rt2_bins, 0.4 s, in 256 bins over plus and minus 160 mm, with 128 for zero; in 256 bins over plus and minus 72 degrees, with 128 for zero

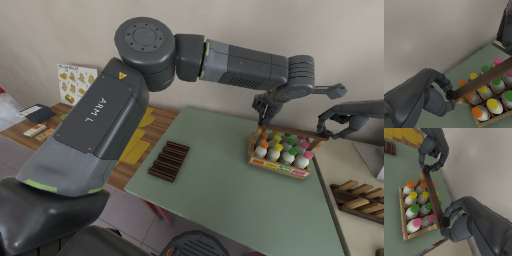R 544 -292 198, 0 0 -100, 71 71 0, 23, tips 15 29 125, 24 67 126, 6 66 126, -10 40 66, -22 39 59. L 540 -90 199, 0 0 -100, -100 -5 0, 24, tips 15 -27 124, 24 -66 125, 6 -66 125, -10 -40 66, -21 -39 59. Base. Camera 101 27 514, 67 27 -69, 35 -94 -2

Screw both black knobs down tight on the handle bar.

0 128 129 128 128 128 76 238 128 133 127 128 127 128 128 126 128 128 128 125 128 129 127 128 129 128 128 128 76 198 128 129 128 128 132 128 128 128 128 128 128 128 128 128 128 128 128 128
